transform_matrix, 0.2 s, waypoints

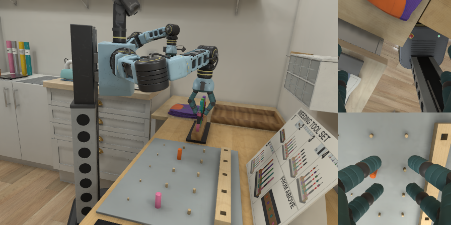R 376 -312 199, 1 1 -100, 90 -43 0, 28, tips 19 -22 131, 19 22 131, -19 22 131, -19 -22 131. L 363 268 299, 0 0 -100, 0 -100 0, 112, tips 19 66 131, 19 -66 131, -19 -66 131, -19 66 131. Base. Camera 38 -1192 466, 22 93 -29, 98 -21 6
right matrix: 0.430 0.903 0.009 0.376 0.903 -0.430 0.009 -0.312 0.012 0.004 -1.000 0.199; gripper: 0.028; thumb: 0.019 -0.022 0.131; index: 0.019 0.022 0.131; middle: -0.019 0.022 0.131; ring: -0.019 -0.022 0.131
left matrix: 1.000 0.000 -0.003 0.363 0.000 -1.000 -0.002 0.268 -0.003 0.002 -1.000 0.299; gripper: 0.112; thumb: 0.019 0.066 0.131; index: 0.019 -0.066 0.131; middle: -0.019 -0.066 0.131; ring: -0.019 0.066 0.131
base: 0.000 0.000 0.000

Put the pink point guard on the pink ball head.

right matrix: 0.431 0.902 0.001 0.338 0.902 -0.431 0.001 -0.386 0.001 0.001 -1.000 0.182; index: 0.019 0.023 0.131
left matrix: 1.000 0.000 -0.003 0.363 0.000 -1.000 0.000 0.268 -0.003 0.000 -1.000 0.299
